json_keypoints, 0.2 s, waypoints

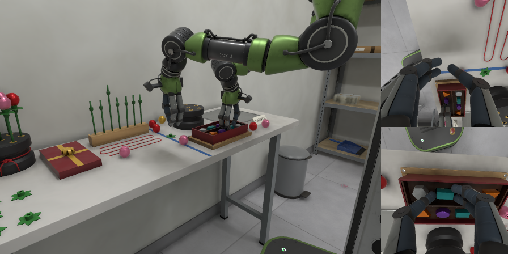R 396 -16 51, 0 3 -100, 15 99 3, 31, tips 0 -25 145, 12 21 147, -12 25 146. L 492 236 122, -4 2 -100, 88 -48 -4, 11, tips 0 15 145, 12 -13 146, -12 -14 147. Base. Camera 63 819 334, 50 -81 -31, -85 -52 -1
{"right": {"points": [395.6, -19.9, 170.5, 391.7, -41.0, 49.7, 399.4, 9.5, 51.4], "thumb": [0.0, -25.0, 145.0], "index": [11.5, 21.4, 146.6], "middle": [-11.5, 25.0, 146.2]}, "left": {"points": [496.5, 233.5, 241.7, 505.7, 228.1, 121.2, 478.3, 243.1, 122.4], "thumb": [0.0, 14.7, 145.3], "index": [11.5, -13.3, 146.1], "middle": [-11.5, -14.1, 146.9]}, "base": [0.0, 0.0, 0.000]}

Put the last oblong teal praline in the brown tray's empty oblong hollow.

{"right": {"points": [394.8, -20.1, 174.9, 391.9, -41.3, 54.0, 399.3, 10.1, 56.0], "thumb": [0.0, -25.5, 145.0], "index": [11.5, 21.9, 146.6], "middle": [-11.5, 25.0, 146.0]}, "left": {"points": [496.2, 233.5, 241.7, 505.5, 228.2, 121.1, 477.9, 243.3, 122.4], "thumb": [0.0, 15.0, 145.4], "index": [11.5, -12.9, 145.7], "middle": [-11.5, -13.9, 146.9]}, "base": [0.0, -0.1, 0.000]}
